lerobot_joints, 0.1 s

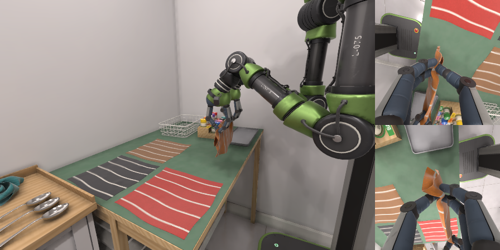R joints -31 -7 133 -24 -93 -150, 401 -82 948, 0 0 -100, -99 14 0, 0, tips 0 -2 144, 12 12 144, -12 9 148. L joints -27 -9 135 -21 -91 -154, 401 104 947, 0 0 -100, 99 12 0, 0, tips 0 4 144, 12 -9 147, -12 -13 146. Torso joints 632. Base. Camera 209 728 1127, 45 -86 -25, -89 -45 -4
{"right_j1.pos": -30.8, "right_j2.pos": -6.7, "right_j3.pos": 133.4, "right_j4.pos": -23.9, "right_j5.pos": -93.2, "right_j6.pos": -149.5, "right_grip.pos": 0, "right_thumb_x.pos": 0.0, "right_thumb_y.pos": -2.2, "right_thumb_z.pos": 143.9, "right_index_x.pos": 11.5, "right_index_y.pos": 11.7, "right_index_z.pos": 144.3, "right_middle_x.pos": -11.5, "right_middle_y.pos": 8.6, "right_middle_z.pos": 147.6, "left_j1.pos": -26.6, "left_j2.pos": -8.6, "left_j3.pos": 135.0, "left_j4.pos": -20.8, "left_j5.pos": -91.3, "left_j6.pos": -153.5, "left_grip.pos": 0, "left_thumb_x.pos": 0.0, "left_thumb_y.pos": 4.1, "left_thumb_z.pos": 144.1, "left_index_x.pos": 11.5, "left_index_y.pos": -8.9, "left_index_z.pos": 147.2, "left_middle_x.pos": -11.5, "left_middle_y.pos": -13.3, "left_middle_z.pos": 145.6, "t1.pos": 632.2, "forward.pos": 0.0, "left.pos": 0.0, "turn_left.pos": 0.0}

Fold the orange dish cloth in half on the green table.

{"right_j1.pos": -30.8, "right_j2.pos": -6.7, "right_j3.pos": 133.4, "right_j4.pos": -23.9, "right_j5.pos": -93.2, "right_j6.pos": -149.5, "right_grip.pos": 0, "right_thumb_x.pos": 0.0, "right_thumb_y.pos": 17.5, "right_thumb_z.pos": 131.4, "right_index_x.pos": 11.5, "right_index_y.pos": 0.8, "right_index_z.pos": 139.7, "right_middle_x.pos": -11.5, "right_middle_y.pos": -13.8, "right_middle_z.pos": 136.9, "left_j1.pos": -26.6, "left_j2.pos": -8.6, "left_j3.pos": 135.1, "left_j4.pos": -20.7, "left_j5.pos": -91.3, "left_j6.pos": -153.5, "left_grip.pos": 0, "left_thumb_x.pos": 0.0, "left_thumb_y.pos": -16.5, "left_thumb_z.pos": 131.8, "left_index_x.pos": 11.5, "left_index_y.pos": 11.8, "left_index_z.pos": 137.2, "left_middle_x.pos": -11.5, "left_middle_y.pos": 1.9, "left_middle_z.pos": 139.5, "t1.pos": 632.2, "forward.pos": 0.0, "left.pos": 0.2, "turn_left.pos": 0.0}
